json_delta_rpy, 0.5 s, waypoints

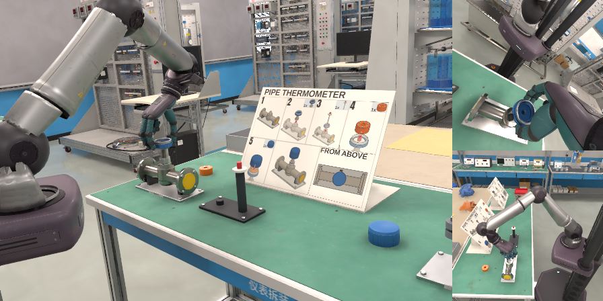R 390 299 948, 1 -1 -100, -95 -30 0, 55, tips 15 9 125, 24 80 126, 6 79 126, -10 40 66, -21 39 59. Base. Camera 190 -858 1214, 31 92 -26, 94 -34 -8

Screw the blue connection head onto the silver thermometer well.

{"arm": {"position": {"x": 0.2, "y": 0.8, "z": 0.6}, "rotation": {"roll": 0.3, "pitch": 0.3, "yaw": -72.9}, "grip": 0.39, "thumb": {"thumb_x": 1.5, "thumb_y": 20.0, "thumb_z": -2.0}, "index": {"index_x": -1.3, "index_y": -9.6, "index_z": -1.4}, "middle": {"middle_x": 0.1, "middle_y": -9.7, "middle_z": -2.2}, "ring": {"ring_x": 0.0, "ring_y": 0.1, "ring_z": -5.1}, "little": {"little_x": 0.9, "little_y": 0.6, "little_z": -4.6}}, "base": {"forward": 0.2, "left": -0.1, "turn_left": 0.0}}
